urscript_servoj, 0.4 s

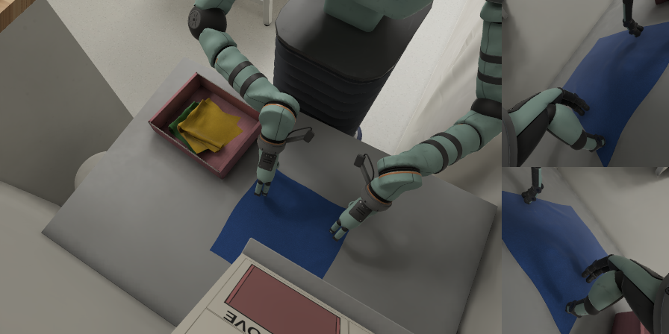R joints 46 14 -67 87 35 -85 91, 448 48 822, 0 0 -100, 97 23 0, 48, tips 13 8 105, 18 69 105, 3 69 106. L joints 6 34 -18 109 41 -74 41, 433 258 821, 1 0 -100, -99 14 -1, 49, tips 13 -8 104, 18 -69 106, 3 -69 105. Torso joints 316. Base. Camera 674 181 1598, -28 -23 -93, -57 82 -3
servoj([0.8100, 0.2453, -1.1615, 1.5115, 0.6181, -1.4878, 1.5915]) # right
rq_move(102) # right
set_thumb([0.013, 0.008, 0.105]) # right
set_index([0.018, 0.069, 0.105]) # right
set_middle([0.003, 0.069, 0.106]) # right
servoj([0.1080, 0.5859, -0.3087, 1.8950, 0.7227, -1.2978, 0.7200]) # left
rq_move(100) # left
set_thumb([0.013, -0.008, 0.104]) # left
set_index([0.018, -0.069, 0.106]) # left
set_middle([0.003, -0.069, 0.105]) # left
set_torso([0.316])
set_base([0.000, 0.000, 0.0000])

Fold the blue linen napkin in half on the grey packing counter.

servoj([0.8573, 0.2361, -1.1331, 1.4556, 0.6539, -1.4916, 1.6042]) # right
rq_move(104) # right
set_middle([0.003, 0.070, 0.105]) # right
servoj([0.1759, 0.5526, -0.2863, 1.8518, 0.7205, -1.3702, 0.7884]) # left
rq_move(104) # left
set_thumb([0.013, -0.010, 0.104]) # left
set_index([0.018, -0.068, 0.106]) # left
set_middle([0.003, -0.070, 0.105]) # left
